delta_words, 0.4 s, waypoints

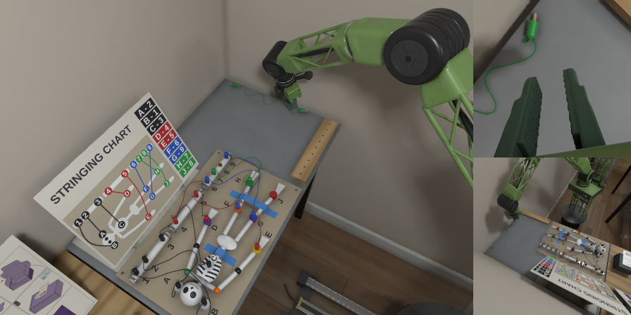R 209 894 929, 30 94 13, 42 -1 -91, 24. Base. Camera 979, 0 80 60, 100 0 0

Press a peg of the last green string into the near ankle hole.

R right 54 down 47 away 46 tipaway 6 cw 13 tipright 18 B500500500
